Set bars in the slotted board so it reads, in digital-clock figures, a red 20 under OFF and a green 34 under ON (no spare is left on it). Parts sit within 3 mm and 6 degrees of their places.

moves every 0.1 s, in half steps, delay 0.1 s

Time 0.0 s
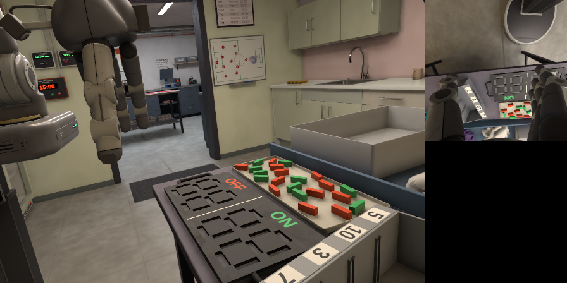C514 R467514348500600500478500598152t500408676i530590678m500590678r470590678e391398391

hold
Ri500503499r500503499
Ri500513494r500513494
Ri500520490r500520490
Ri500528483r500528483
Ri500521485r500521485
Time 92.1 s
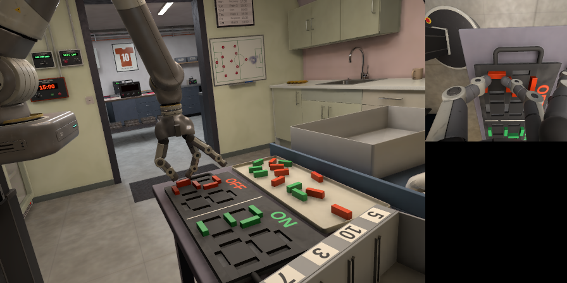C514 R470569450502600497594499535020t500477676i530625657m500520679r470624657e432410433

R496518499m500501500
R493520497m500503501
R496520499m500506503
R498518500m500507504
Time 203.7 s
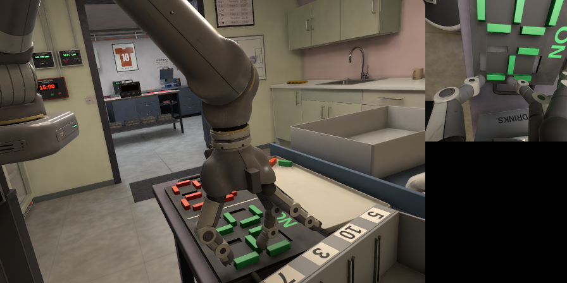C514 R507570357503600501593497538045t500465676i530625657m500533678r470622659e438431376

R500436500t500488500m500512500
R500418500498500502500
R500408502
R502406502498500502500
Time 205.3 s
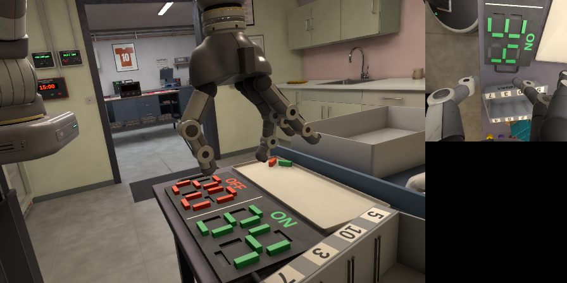C514 R507531357500600500593500537069t500453676i530625657m500545678r470622659e426414387

hold
hold
hold
hold
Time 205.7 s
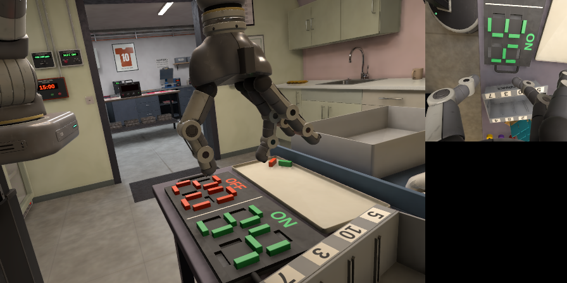C514 R507531357500600500593500537069t500453676i530625657m500545678r470622659e426414387

done
